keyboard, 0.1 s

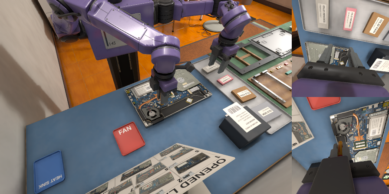R 44 460 358, 0 100 0, -43 0 90, 16. L 303 469 540, 0 100 0, 46 0 -89, 50. Base. Camera 1390, -3 78 62, 100 4 0

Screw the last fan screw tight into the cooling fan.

R> x16
